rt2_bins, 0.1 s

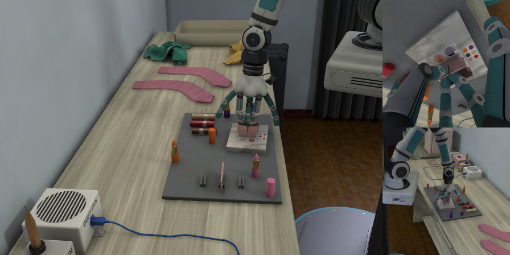R 372 231 851, 3 16 -99, -28 95 15, 4, tips 0 -10 147, 90 -29 145, 7 7 148, -7 7 149, -90 -29 145. Camera 0 1263 1435, 42 -77 -48, -89 -46 -3

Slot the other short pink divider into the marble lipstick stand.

0 128 128 128 128 128 128 237 128 124 129 130 128 127 130 130 129 126 131 128 126 128 127
